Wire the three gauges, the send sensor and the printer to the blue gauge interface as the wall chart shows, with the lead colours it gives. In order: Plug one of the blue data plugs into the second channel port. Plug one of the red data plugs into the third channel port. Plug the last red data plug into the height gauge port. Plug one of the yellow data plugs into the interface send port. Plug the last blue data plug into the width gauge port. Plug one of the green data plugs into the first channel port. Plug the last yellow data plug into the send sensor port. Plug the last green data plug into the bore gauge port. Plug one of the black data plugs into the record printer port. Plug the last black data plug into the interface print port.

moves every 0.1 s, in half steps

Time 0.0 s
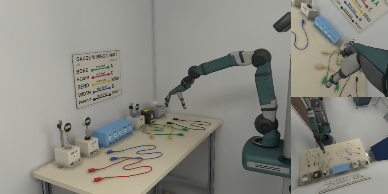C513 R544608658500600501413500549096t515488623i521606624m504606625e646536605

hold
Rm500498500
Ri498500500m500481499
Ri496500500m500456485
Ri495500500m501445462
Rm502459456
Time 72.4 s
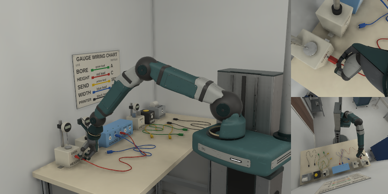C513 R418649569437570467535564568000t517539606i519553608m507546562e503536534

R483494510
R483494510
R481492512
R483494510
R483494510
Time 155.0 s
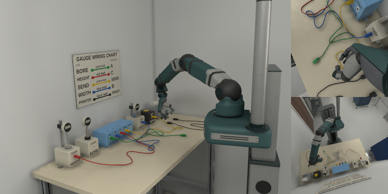C513 R540633690570566473429570490011t517528606i517565608m507544575e560542638

R508502469476450506500
R508504469476452506500
R508510469473452508500
R508514469473452510500
R508520467473454510500
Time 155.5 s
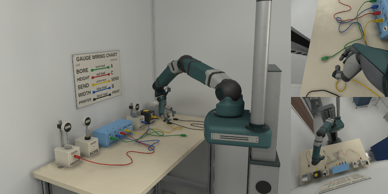C513 R542636682573568490439557445011t517528606i517565608m507544575e557543637

R510522467472456512500
R510526469470456513500
R509526471469456515500
R510528469469456515500
R512528470469458517500
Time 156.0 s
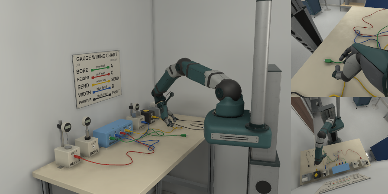C513 R545643675565576498462531413011t517528606i517565608m507544575e555547637

R511528472469462517500
R511526474469464517500
R508522477473470516500
R507518481476476513500
R505512487483482510500
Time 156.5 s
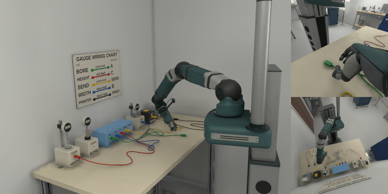C513 R547649669555584496486504401011t517528606i517565608m507544575e554552638

R504510491488488507500
hold
R500502498498498501500
hold
hold
hold
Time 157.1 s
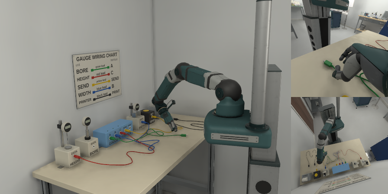C513 R547650668553585494490500401011t517528606i517565608m507544575e554553638

R511510497500502500500
R522520495500504500500
R524530494500506500500
R520536495
R509536496
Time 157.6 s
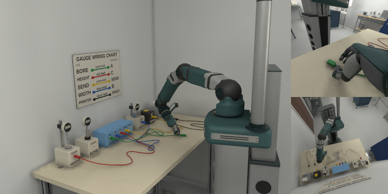C513 R551656666553585493487500401011t517528606i517565608m507544575e556555639

R502530499
R500516500
hold
hold
Rt500505500i501495500
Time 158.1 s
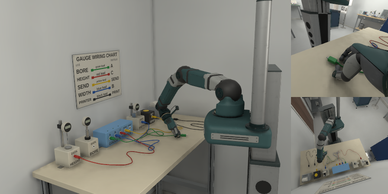C513 R551660666552585493487500401011t518529606i517565607m507544575e555558640

hold
hold
Ri500495500
R500502500
Rt499498501i500496501
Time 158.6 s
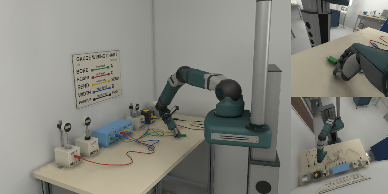C513 R552660666552585493487500401002t518534606i518558607m507544575e556558640

Rt499496501i500496501
Ri500496500
Rt500497500i501495500
Ri501495499
Ri500497500
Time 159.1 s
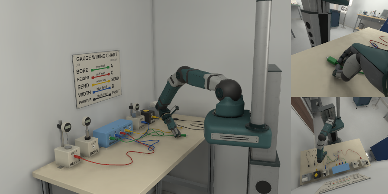C513 R551660666552585493487500401002t518531606i519551607m507544575e555558640

Rt500508498i501494496m500500498
Rt501517493i503488491m500500497
Rt502523488i504483486m500500497
R500496498t502520490i504484488m500500497
R500486498i504484488m500500497
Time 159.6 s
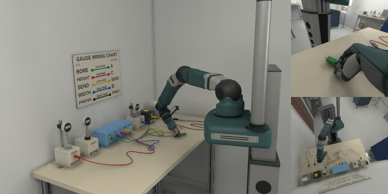C513 R552659666552585493487500401000t518536606i520550607m507544571e556558640

R500472500t502517491i503485490m500500497
R500458500t502513493i503488492m500500497
R500450500t501510495i502490494m500500497
R500452500i502490493m500500497
R500466500t501511494m500500497
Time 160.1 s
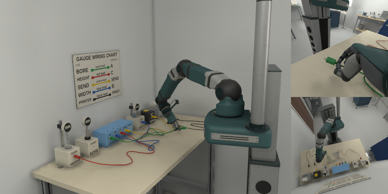C513 R551648666552585493487500401000t517536606i520550608m507544566e556549638

R500484500
Ri502489493m500501497
hold
hold
R498496500505506495500
R495492497511512490500
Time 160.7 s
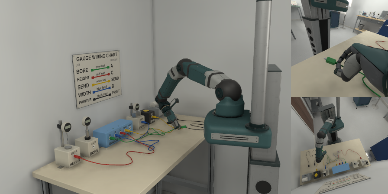C513 R551647666553584493485501401000t517536607i520549608m507545563e556548638

R489488493516516485500
R488486491521522481500
R484480490526530478500
R484478490529534474500
R484476490531538475500t502513493i503488492
